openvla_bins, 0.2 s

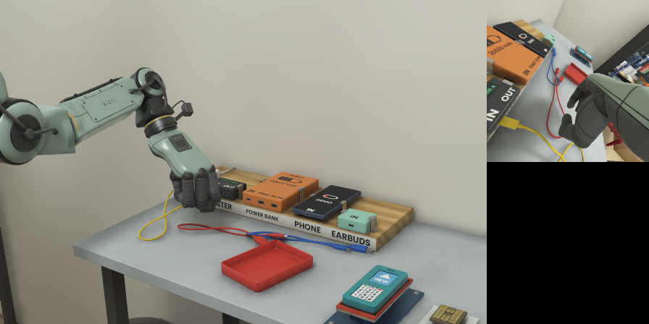R -94 96 1271, 4 94 33, 67 22 -71, 7, tips 22 38 129, 24 75 131, 8 53 89, -13 48 80. Base. Camera 543, -3 -95 -32

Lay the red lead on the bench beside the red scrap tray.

130 127 129 129 155 138 14 128 128 128 128 128 128 128 128 128 128 128 128 128 128 128
